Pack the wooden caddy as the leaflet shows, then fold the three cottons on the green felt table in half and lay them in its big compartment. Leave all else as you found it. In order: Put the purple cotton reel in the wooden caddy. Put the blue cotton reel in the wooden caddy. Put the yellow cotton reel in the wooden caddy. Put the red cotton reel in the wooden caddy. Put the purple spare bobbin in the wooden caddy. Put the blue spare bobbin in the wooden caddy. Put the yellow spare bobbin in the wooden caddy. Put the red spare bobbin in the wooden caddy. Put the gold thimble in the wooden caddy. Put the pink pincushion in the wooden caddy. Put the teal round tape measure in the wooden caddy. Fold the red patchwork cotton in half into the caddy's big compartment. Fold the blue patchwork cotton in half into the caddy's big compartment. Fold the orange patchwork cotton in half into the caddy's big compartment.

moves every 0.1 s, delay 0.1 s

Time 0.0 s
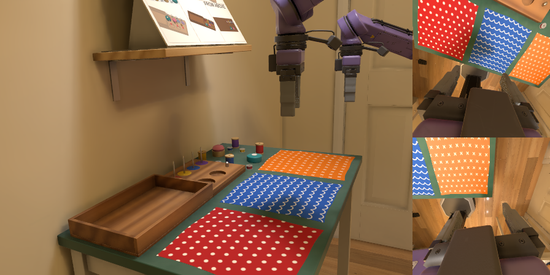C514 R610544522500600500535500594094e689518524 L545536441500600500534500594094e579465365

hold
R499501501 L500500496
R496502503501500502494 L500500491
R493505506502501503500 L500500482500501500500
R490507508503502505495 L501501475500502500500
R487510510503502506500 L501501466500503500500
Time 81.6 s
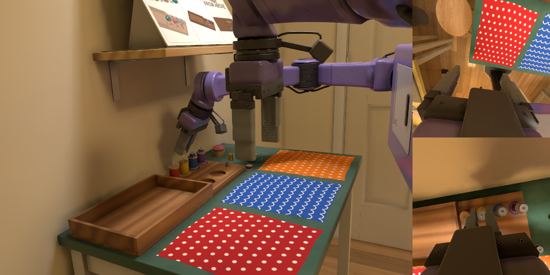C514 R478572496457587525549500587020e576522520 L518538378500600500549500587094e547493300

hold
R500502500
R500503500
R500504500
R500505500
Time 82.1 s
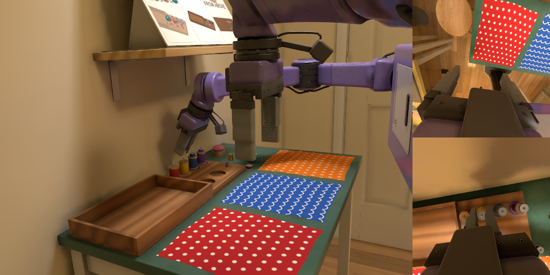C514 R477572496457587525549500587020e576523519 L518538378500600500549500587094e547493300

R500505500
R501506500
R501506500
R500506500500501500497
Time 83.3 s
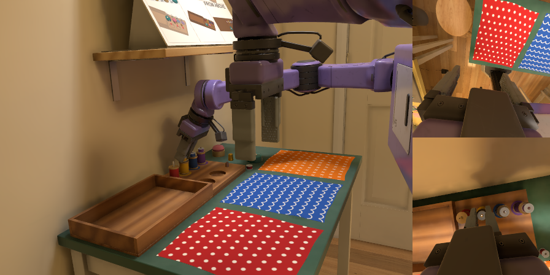C514 R477577496457587525549499587020e576524519 L518538378500600500549500587094e547493300

R500500500500500500497
R500500500500500500497
R500500500500500500510
hold
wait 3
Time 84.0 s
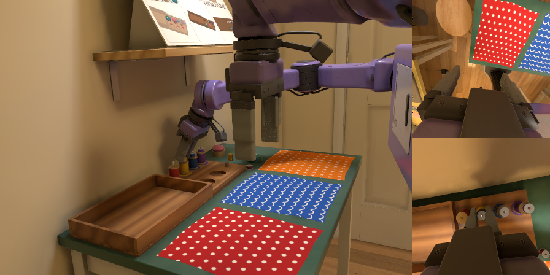C514 R477577496457587525549499587027e576524519 L518538378500600500549500587094e547493300

hold
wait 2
R504495498
R508490496e504499504
R513485494
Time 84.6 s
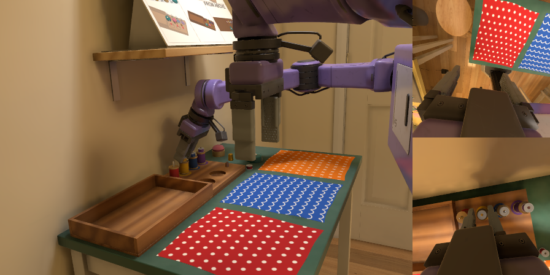C514 R479575495457587525549499587030e577523520 L518538378500600500549500587094e547493300

R518484495
R527489501
R537497507500501500497
R545503513e536502527
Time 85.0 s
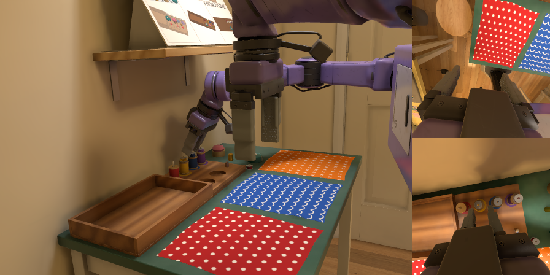C514 R488571495456586525550500587030e583521526 L518538378500600500549500587094e547493300

R549506516
R551508517
R551508517
R550507516
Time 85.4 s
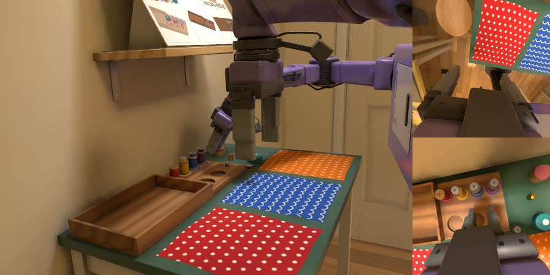C514 R505573501456586525550500587027e598522535 L518538378500600500550500587094e547493300

R548507515
R543507514499500499497e544504513
R538508513e540505509
R530512512e533507505
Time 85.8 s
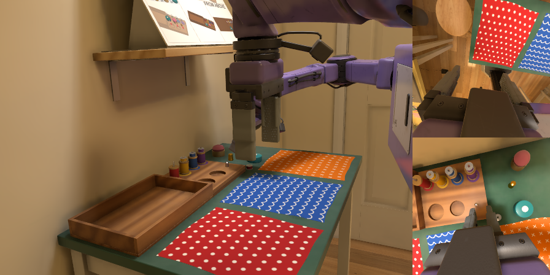C514 R522576506456586525550500587024e614523541 L518538378500600500549500587094e547493300

R521516511
R514518510
R510518508
R507514506
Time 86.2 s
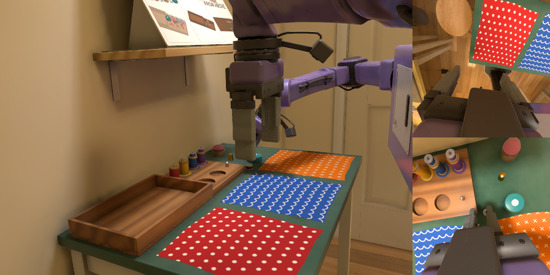C514 R528582510457587525550500587024e622525542 L518538378500600500549500587094e547493300

R504510504
R502505502
R501502502
R501501501
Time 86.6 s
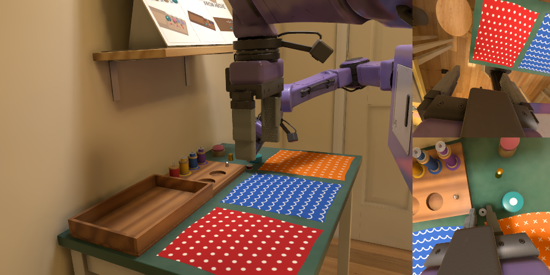C514 R529585512457587525550500587024e623525542 L518538378500600500549500587094e547493300

hold
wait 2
R500502500
R499504500
R499507501
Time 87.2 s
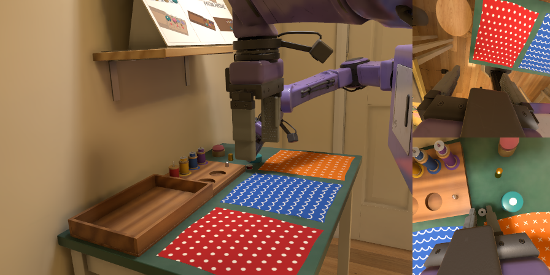C514 R529585512457587525550500587024e623526542 L518538378500600500549500587094e547493300

R499508501
R499509501
R498510501
R498509501
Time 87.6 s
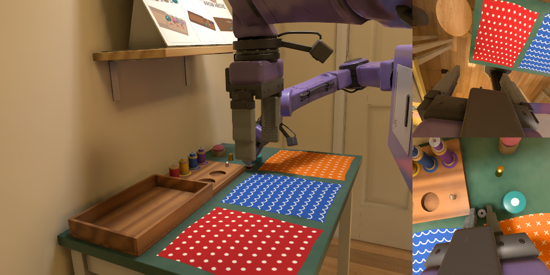C514 R529589512457587525550500587024e623526542 L518538378500600500549500587094e547493300

R498508501
R499506500
R500504500
R500502500
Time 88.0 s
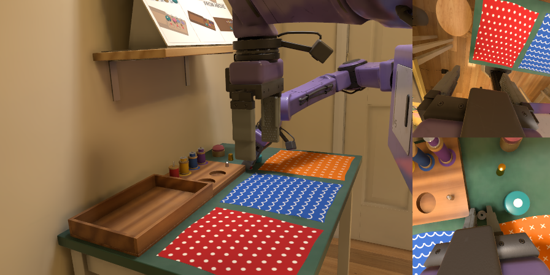C514 R528591512457587525550500587024e622527542 L518538378500600500549500587094e547493300

R500501500
hold
R500500500500500500497
R500500500500500500497
R500500500500500500497
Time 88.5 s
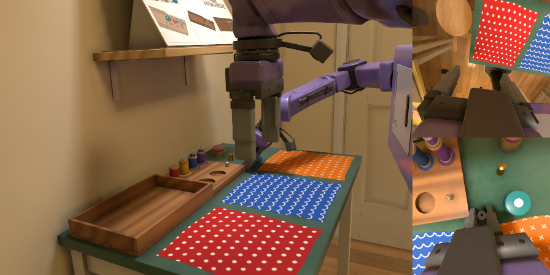C514 R528591512457587525550500587021e622527542 L518538378500600500549500587094e547493300

R500500500500500500497
hold
R500500500500500500497
R500500500500500500497
R500500500500500500497
R500500500500500500497
R500500500500500500497
R500500500500500500497
R500500500500500500497
R500499500500500500497
R500495500500500500497
R500489500500500500497
R500481500501500500497
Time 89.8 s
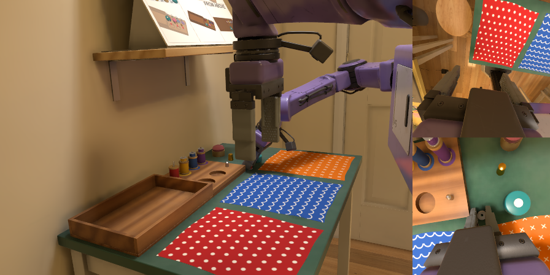C514 R528590512457587525550500587020e622527542 L518538378500600500549500587094e547493300

R499475499500500500497
R496471497500500500497
R489470495500500500497
R477476489500500500497e474496498
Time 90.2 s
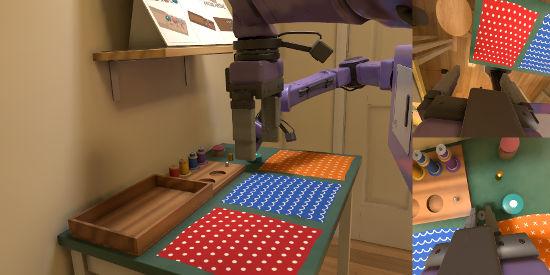C514 R527581512457587525550500587020e621524542 L518538378500600500549500587094e547493300

R466484483500500500497e461497495
R458490479500500500497e452499490
R455492477500500500497e450497487
R455493477500500500497e452499484
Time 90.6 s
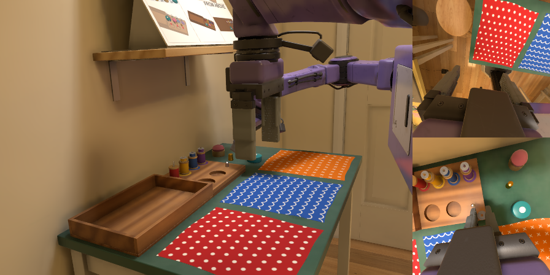C514 R515575505457587525550500587020e605523538 L518538378500600500549500587094e547493300

R455492477
R456492478
R456492478
R458493478
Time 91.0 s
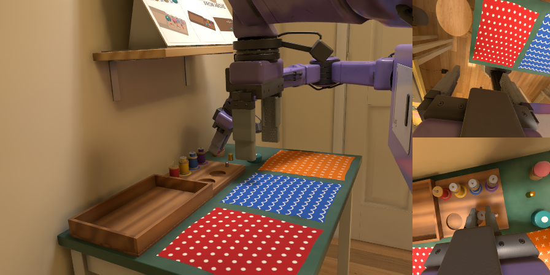C514 R499573497458587525550499587020e589521530 L518538378500600500549500587094e547493300

R460494480e466500475
R463495483e471502476
R466497486
R470499489
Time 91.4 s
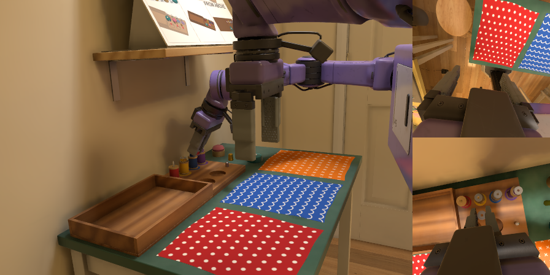C514 R484571489458587525550500587020e577521520 L518538378500600500549500587094e547493300

R473501491
R477501493
R481502495
R486501496
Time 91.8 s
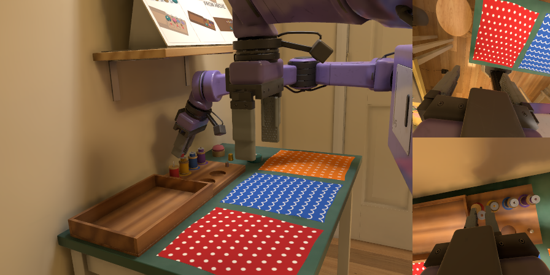C514 R475571486457587525550500587020e571521513 L518538378500600500549500587094e547493300

R491501497
R495500498
R497500500
hold
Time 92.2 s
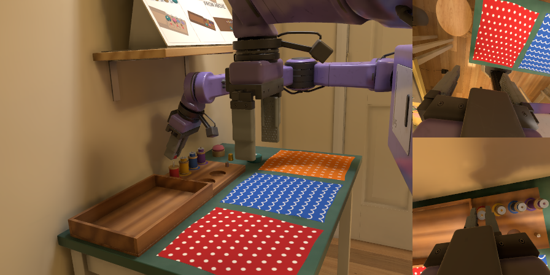C514 R472571484457587525550500587020e569521510 L518538378500600500550500587094e547493300

R499501500
hold
R500501500
hold
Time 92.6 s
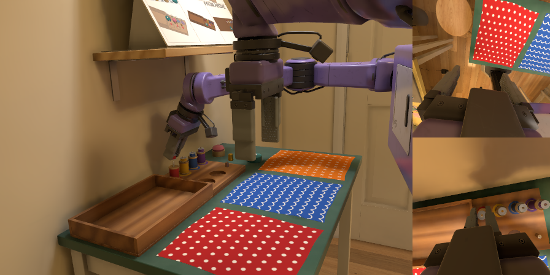C514 R471571484457587525550500587020e569521510 L518538378500600500549500587094e547493300

hold
R501501500
hold
R500502500
R500502500e499505500
